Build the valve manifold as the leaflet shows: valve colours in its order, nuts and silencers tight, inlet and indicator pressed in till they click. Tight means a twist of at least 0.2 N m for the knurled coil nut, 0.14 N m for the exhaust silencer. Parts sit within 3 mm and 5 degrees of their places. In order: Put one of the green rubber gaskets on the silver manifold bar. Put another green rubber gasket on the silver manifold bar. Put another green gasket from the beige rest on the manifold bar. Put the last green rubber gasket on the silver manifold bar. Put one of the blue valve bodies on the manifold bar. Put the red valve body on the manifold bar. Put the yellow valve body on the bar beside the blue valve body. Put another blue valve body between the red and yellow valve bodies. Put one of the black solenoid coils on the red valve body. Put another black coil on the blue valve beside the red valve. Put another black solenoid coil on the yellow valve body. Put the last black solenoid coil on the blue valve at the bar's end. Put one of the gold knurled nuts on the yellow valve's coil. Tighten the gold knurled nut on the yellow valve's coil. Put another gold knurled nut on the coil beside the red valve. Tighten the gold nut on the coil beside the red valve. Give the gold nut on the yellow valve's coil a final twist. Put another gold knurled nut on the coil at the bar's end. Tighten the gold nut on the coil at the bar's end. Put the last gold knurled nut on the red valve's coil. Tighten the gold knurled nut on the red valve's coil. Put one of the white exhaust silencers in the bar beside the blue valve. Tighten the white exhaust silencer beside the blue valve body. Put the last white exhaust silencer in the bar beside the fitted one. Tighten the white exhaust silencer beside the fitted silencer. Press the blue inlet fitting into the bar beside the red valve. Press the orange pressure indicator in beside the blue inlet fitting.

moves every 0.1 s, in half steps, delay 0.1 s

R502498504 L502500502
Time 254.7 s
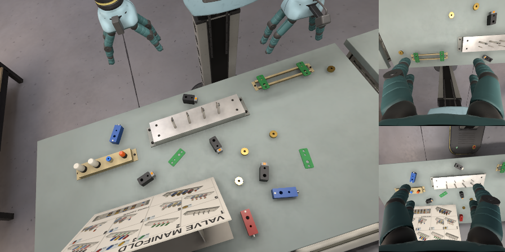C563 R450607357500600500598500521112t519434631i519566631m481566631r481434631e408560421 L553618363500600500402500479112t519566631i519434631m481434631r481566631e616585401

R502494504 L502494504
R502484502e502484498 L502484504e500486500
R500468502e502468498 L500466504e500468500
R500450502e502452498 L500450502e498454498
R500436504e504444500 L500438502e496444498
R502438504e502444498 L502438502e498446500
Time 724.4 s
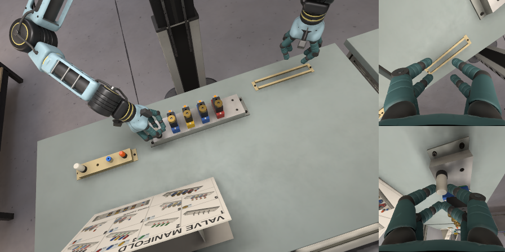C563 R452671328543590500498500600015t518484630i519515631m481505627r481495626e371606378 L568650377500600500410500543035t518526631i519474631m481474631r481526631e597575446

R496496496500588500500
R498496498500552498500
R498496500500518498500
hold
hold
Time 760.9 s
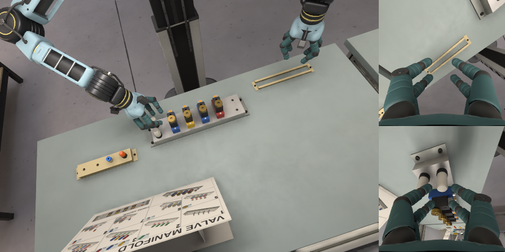C563 R448669339543590505489500599033t519475631i519525631m481522631r481477631e365600381 L568650377500600500410500543035t518526631i519474631m481474631r481526631e597575446

R497496512500366498500
R495498512500366500500m500501500r500499500
R490500510500366502500
R490502508500366502500
R488506507498366502500
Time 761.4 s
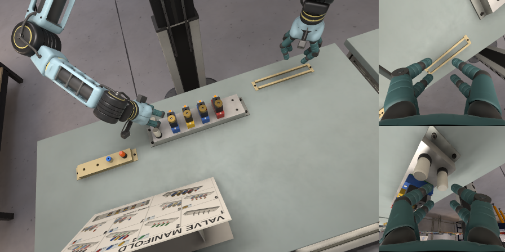C563 R447669341521590539411501546033t519475631i519525631m481524631r481476631e378604371 L568650377500600500410500543035t518526631i519474631m481474631r481526631e597575446

R488508503498366502500
R488508501498372502500
R490504500498408502500
R494502500
hold
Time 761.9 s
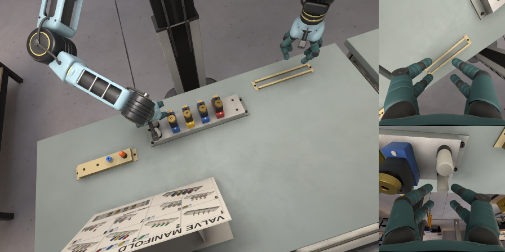C563 R444670342484590540407501462033t519475631i519525631m481524631r481476631e391605364 L569650377500600500410500543035t518526631i519474631m481474631r481526631e597575446

hold
R498500502500500500500
hold
R498500500
R496502500500498500500
hold
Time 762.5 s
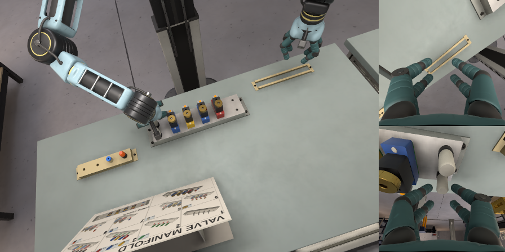C563 R444671341483590540409500459033t519475631i519525631m481524631r481476631e392605363 L568650377500600500410500543035t518526631i519474631m481474631r481526631e597575446

hold
hold
Rt500506500i500494500m500495500r500506500
Rt500512500i500488500m500489500r500512500
Rt500512500i500488500m500489500r500512500
Rt500502499i500496499m500497499r500503499
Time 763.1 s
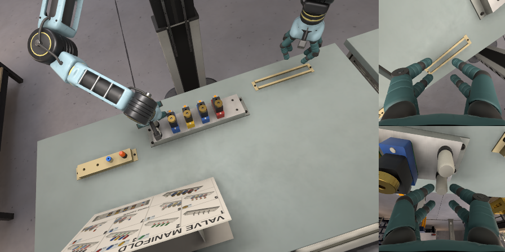C563 R444671341482590540409500459027t519479631i519522631m481522631r481478631e392605363 L568650377500600500410500543035t518526631i519474631m481474631r481526631e597575446

Rt500508496i500487494m500490496r500510495
Rt499517491i500474486m500479489r500521488
Rt500522489i500468481m500473484r500527484
Rm500481488r500519488
Rt500523489i500467481m500480488r500520488
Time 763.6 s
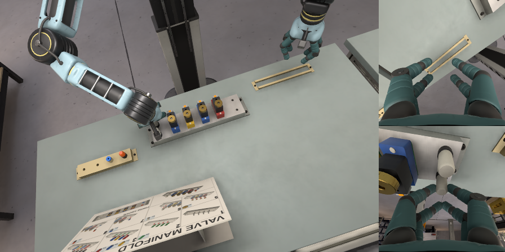C563 R444671341482590540409500459015t519484630i519516631m481506626r481495626e392605363 L568650377500600500410500543035t518526631i519474631m481474631r481526631e597575446

hold
hold
hold
R500496502500530500500
R504496502500560500500
R504498502500582500500
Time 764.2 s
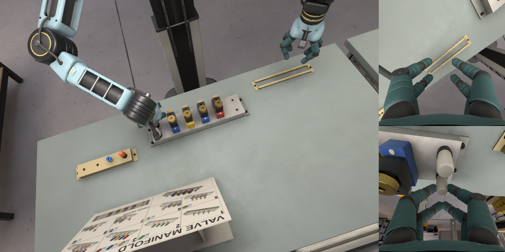C563 R444671342485590541406500466015t519484630i519516631m481506627r481496626e392605363 L569650377500600500410500543035t518526631i519474631m481474631r481526631e597575446

R506498502500584500500
R502496502500560500500
R502496502500532500500
hold
R500498502498504500500
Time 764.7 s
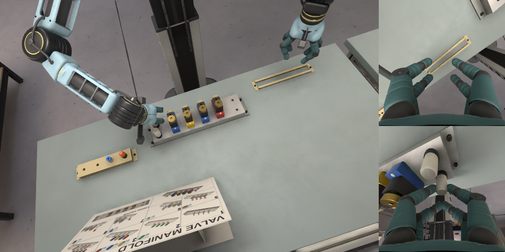C563 R445671341504590544400500509015t518484630i519515630m481506627r481496626e386606366 L568650377500600500410500543035t518526631i519474631m481474631r481526631e597575446

hold
hold
R500496502500518500500
R502498502500532500500
R500498502500530498500
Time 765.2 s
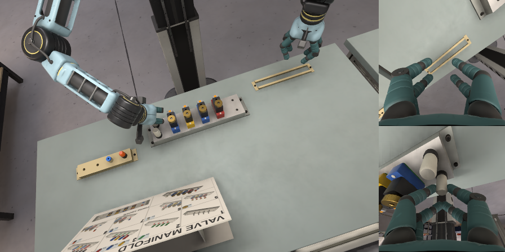C563 R446671341506590543401500515015t518484630i519515630m481506627r481496626e386606367 L568650377500600500410500543035t518526631i519474631m481474631r481526631e597575446

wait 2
R500496502
hold
R500496502500502500500
Ri499468481
Rt501512496i499482493m500489495r500510495
R500498502500498500500t500501500i500500501m500499500r500499500
Rt500498500i500502500m500502500r500498500
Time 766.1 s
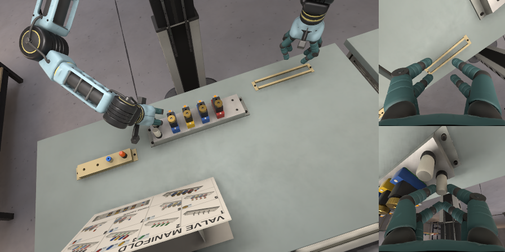C563 R446671341511590543403500525015t518484630i519515630m481506627r481496626e383606368 L568650377500600500410500543035t518526631i519474631m481474631r481526631e597575446

R500498504498496500500t500496500i500504500m500504500r500496500
Rt500492499i500507499m500510501r500490501
Rt500494500i500508500m500512503r500487503
Ri500505500m500512503r500487503
Ri500502500r500491503
